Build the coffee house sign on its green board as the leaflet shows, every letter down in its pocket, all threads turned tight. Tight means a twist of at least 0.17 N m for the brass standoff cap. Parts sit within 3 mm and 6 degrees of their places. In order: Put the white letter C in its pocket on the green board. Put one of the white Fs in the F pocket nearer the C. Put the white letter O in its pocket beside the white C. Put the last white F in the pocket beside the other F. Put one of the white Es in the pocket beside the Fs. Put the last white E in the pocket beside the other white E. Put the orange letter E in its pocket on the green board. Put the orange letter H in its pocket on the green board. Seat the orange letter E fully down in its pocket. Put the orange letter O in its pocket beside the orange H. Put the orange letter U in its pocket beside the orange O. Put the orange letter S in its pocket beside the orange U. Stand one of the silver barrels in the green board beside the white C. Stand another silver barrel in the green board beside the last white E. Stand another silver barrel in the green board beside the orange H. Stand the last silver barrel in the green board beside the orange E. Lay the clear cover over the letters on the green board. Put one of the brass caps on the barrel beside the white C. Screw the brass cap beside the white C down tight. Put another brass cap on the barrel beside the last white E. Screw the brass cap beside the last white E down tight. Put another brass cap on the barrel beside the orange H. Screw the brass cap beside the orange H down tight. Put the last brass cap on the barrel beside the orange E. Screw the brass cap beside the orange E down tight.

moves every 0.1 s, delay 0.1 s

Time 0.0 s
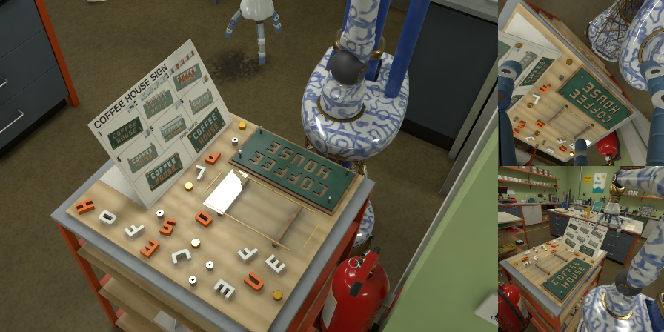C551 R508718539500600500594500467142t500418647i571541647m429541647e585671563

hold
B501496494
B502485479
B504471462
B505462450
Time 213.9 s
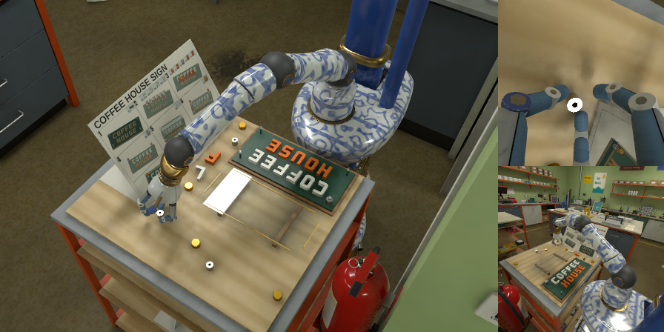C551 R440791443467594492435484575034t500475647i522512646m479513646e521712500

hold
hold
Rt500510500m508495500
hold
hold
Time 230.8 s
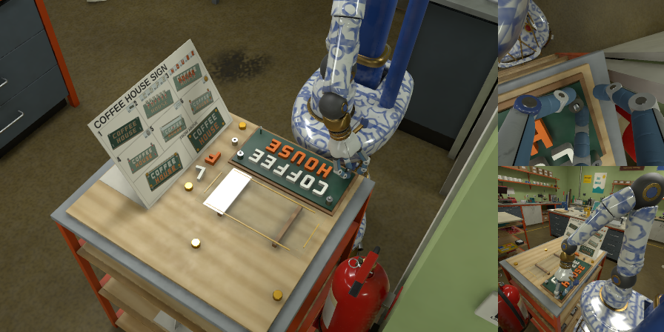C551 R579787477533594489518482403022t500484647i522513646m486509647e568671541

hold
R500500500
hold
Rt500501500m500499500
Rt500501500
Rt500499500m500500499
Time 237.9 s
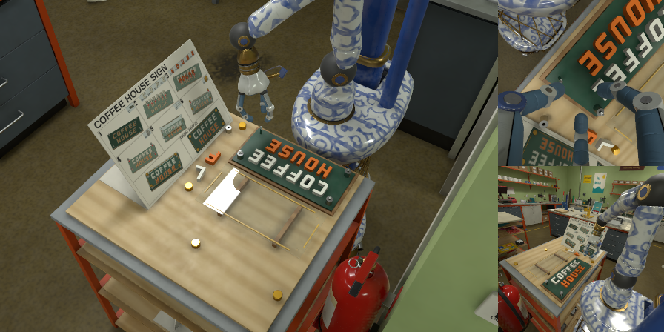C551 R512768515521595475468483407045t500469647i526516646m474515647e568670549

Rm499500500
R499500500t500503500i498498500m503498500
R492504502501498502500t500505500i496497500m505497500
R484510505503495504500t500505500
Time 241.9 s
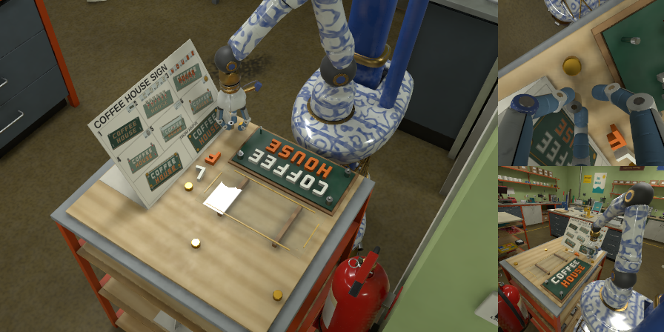C551 R493785522505600497500497400023t500483646i520512647m485509646e551673548

R547486492501486500500
R537493494501489500500
R525499496501493499500
R513501498500496499500
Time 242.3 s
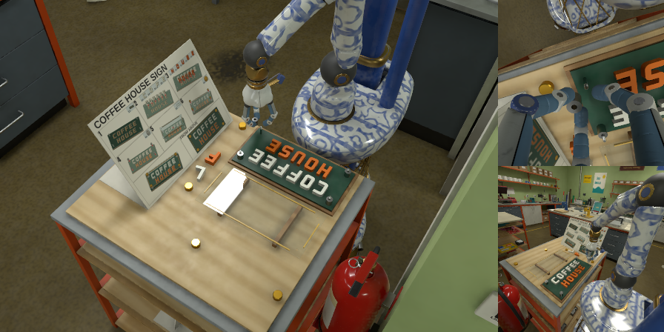C551 R512778519504600498518498402023t500483646i520512647m485509646e571670548

hold
hold
R500500500500500499500
hold
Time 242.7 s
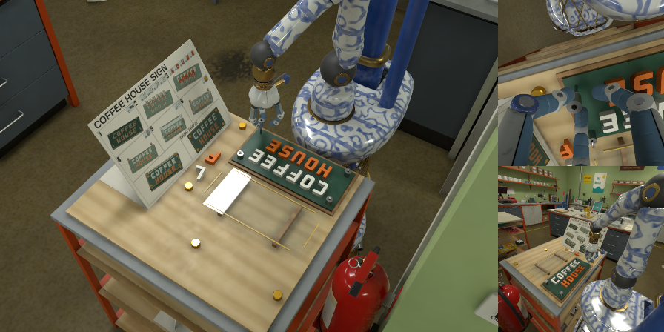C551 R515779519504600499522498402023t500483646i520512647m485509646e574670548

R500500499
R500500498
R500500498
R500501499
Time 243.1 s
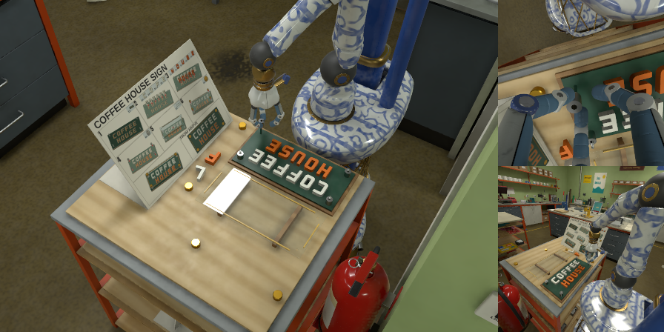C551 R515779518505600499522498402023t500483646i520512647m485509646e573670548

R500502500
R500504500
R500505500
R500505500
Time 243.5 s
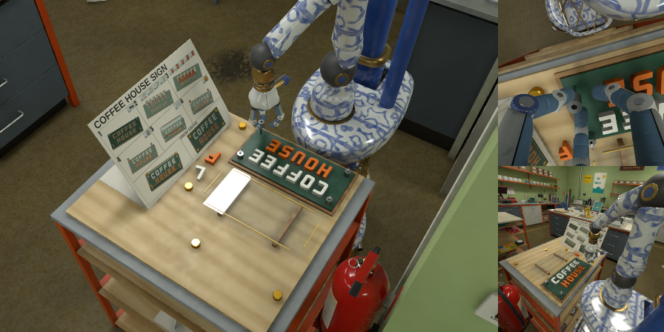C551 R515780518505600499522498402023t500483646i520512647m485509646e572670548

R500505500
R500505500
R500505500
R500505500
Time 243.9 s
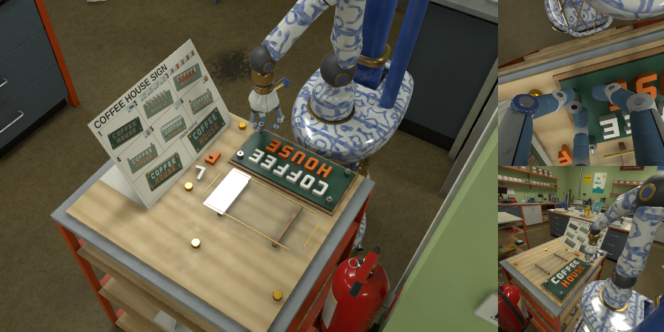C551 R515782518505600499522498402023t500483646i520512647m485509646e570670548

R500505500
R500505500
R500506500
R500506500
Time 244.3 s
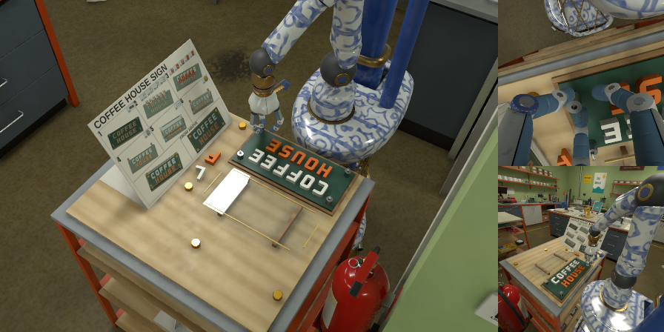C551 R515785518505600499522498402023t500483646i520512647m485509646e568670547

R500505500
R500505500
R500505500
R500504500
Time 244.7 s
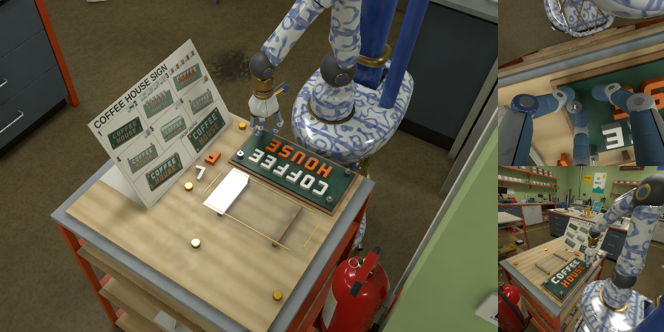C551 R515787518505600499522498402023t500483646i520512647m485509646e566670547

R500502500
hold
R500500500
hold
Rt500500501m500500501
Rt500500501m500500501
Rt500500499m500500499
Rt500499499i501501500m499500499
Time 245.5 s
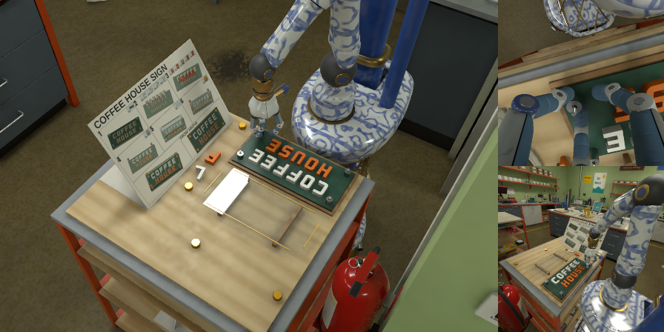C551 R515789518505600499522498402024t500482647i520512647m484510647e565670547

Rt500498499i502501500m498500499
Rt500497500i503502500m498501500
Rt500493500i505503500m494503500
Rt500488500i509505500m489506500
Rt500484500i513507500m486508500
Rt500483500i515509500m484509500
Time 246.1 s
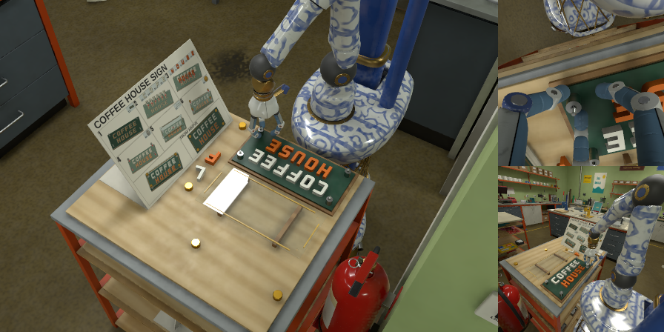C551 R515789518505600499522498402038t500474646i526515647m478513646e565670547

Rt500482500i516509500m484509500
Rt500482500i516509500m483509500
Rt500482500i516509499m483509500
Rt500483500i516509499m483510500
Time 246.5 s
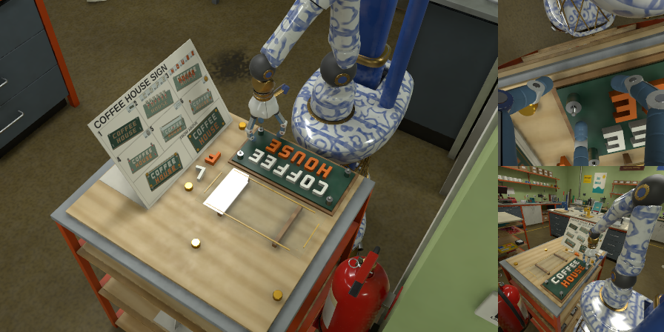C551 R515789518505600499522498402082t500452646i544526647m459523647e565670547

Rt500482500i516509500m484510500
Rt500482500i516509500m484509500
Rt500485501i512507500m485509500
Rt500492501
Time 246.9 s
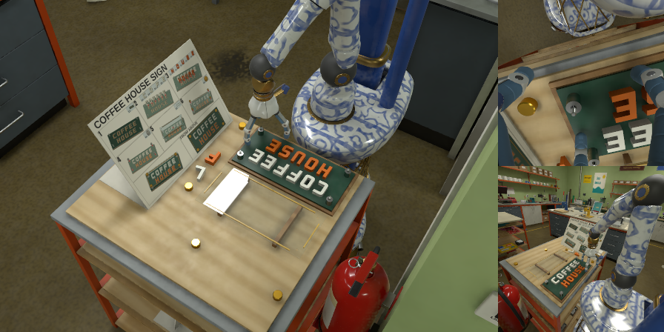C551 R515789518505600499522498402129t500428647i565537647m439535647e565670547

Rt500494500
Rt500497499
Rt500499499
hold
